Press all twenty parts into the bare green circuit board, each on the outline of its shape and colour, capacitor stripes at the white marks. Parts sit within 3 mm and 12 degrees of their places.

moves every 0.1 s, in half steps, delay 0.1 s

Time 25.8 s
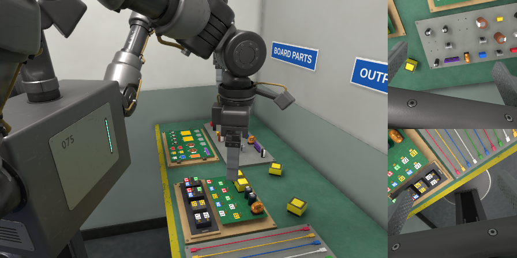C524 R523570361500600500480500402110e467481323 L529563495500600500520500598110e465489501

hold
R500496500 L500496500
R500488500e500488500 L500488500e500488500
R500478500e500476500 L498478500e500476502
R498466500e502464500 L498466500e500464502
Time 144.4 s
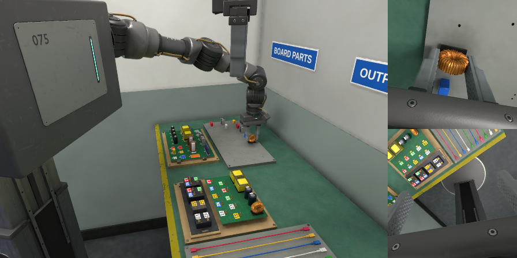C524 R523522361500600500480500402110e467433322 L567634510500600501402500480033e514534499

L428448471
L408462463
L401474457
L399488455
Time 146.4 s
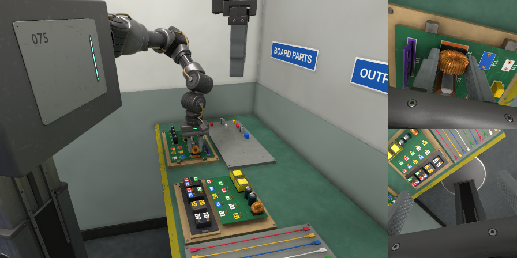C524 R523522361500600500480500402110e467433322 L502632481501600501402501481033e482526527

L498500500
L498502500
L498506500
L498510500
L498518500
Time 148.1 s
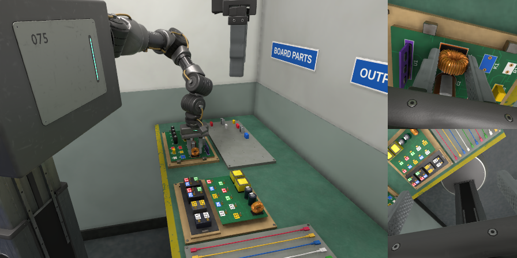C524 R523522361500600500480500402110e467433322 L501634481501600501402501481033e482527527

hold
hold
hold
hold
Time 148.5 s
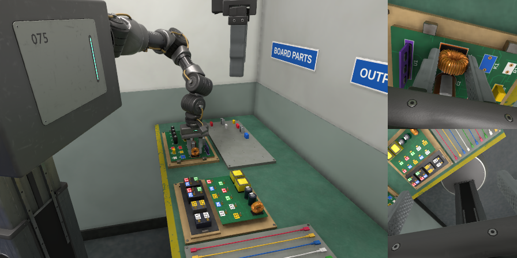C524 R523522361500600500480500402110e467433322 L501634481501600501402501481044e482527527

hold
hold
L498494498
L498484498
L500470500
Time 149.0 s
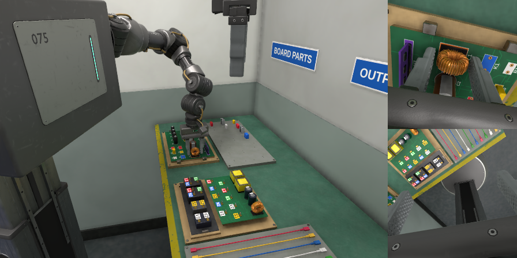C524 R523522361500600500480500402110e467433322 L501633481501600501402501481044e481527527

L500458500
L500456500
L500462500
L502472500
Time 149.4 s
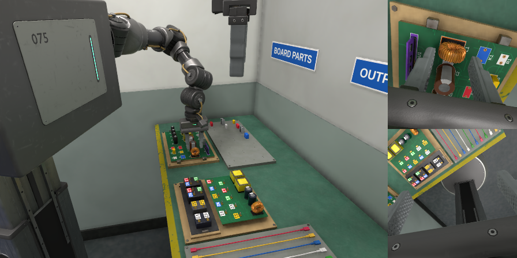C524 R523522361500600500480500402110e467433322 L501626481501600501402501481044e480524528

L500482498
hold
hold
hold
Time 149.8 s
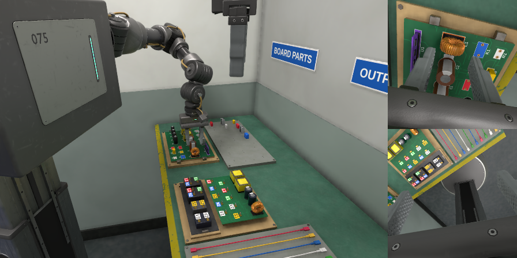C524 R523522361500600500480500402110e467433322 L501622481501600501402501481044e479522529

B500500498
B500500490
B499500478
B499500466
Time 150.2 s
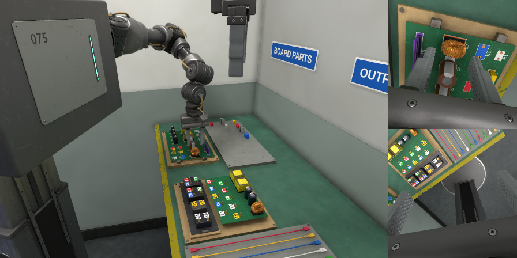C524 R523522359500600500478500402110e467433322 L503622480501600501402501482044e480522528

R499500494 L501498496 B499500456
B499500446
B498500438
L500500498 B498500431
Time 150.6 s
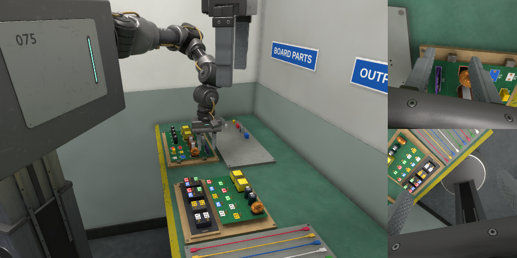C524 R517522341500600500463500407110e455433313 L517622463501600500400501498044e503522514

B498500426
B498500421
R498500498 B497500419
B498500418
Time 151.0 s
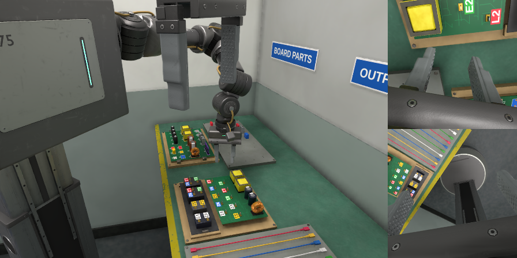C524 R506522322500600500445500416110e442433307 L530622441501600500402501518044e523523497

B498500420
B498500423
B498500428
B498500435
